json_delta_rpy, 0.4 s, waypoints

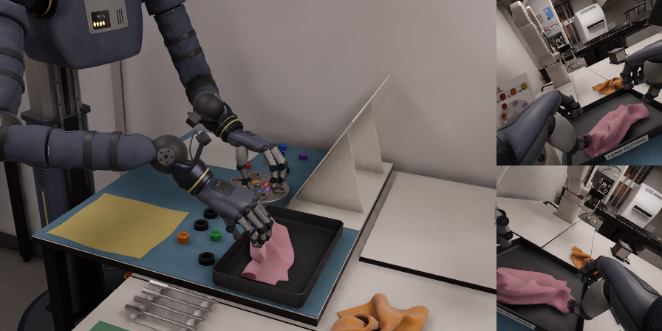R 641 -155 102, 18 23 -96, 96 18 23, 42, tips 15 18 124, 21 75 125, 4 75 125, -13 76 122, -28 78 109. L 572 -4 125, 40 -21 -89, -91 -17 -37, 42, tips 15 -18 124, 21 -75 126, 4 -75 126, -12 -76 122, -28 -77 109. Base. Camera 1152 -938 670, -50 76 -41, 83 56 2

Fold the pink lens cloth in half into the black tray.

{"right": {"position": {"x": 10.6, "y": -4.0, "z": 12.3}, "rotation": {"roll": -3.6, "pitch": 4.4, "yaw": -0.6}, "thumb": {"thumb_x": 0.1, "thumb_y": -0.7, "thumb_z": -0.2}, "ring": {"ring_x": 0.2, "ring_y": 0.0, "ring_z": -0.3}, "little": {"little_x": -0.1, "little_y": -0.5, "little_z": 0.2}}, "left": {"position": {"x": -0.1, "y": 0.2, "z": 0.3}, "thumb": {"thumb_x": 0.1, "thumb_y": -0.4, "thumb_z": 0.4}, "index": {"index_x": 0.0, "index_y": -0.2, "index_z": 0.0}, "middle": {"middle_x": -0.1, "middle_y": 0.2, "middle_z": -0.3}, "little": {"little_x": 0.1, "little_y": -0.2, "little_z": 0.0}}, "base": {"forward": 0.1, "left": 0.0, "turn_left": 0.0}}
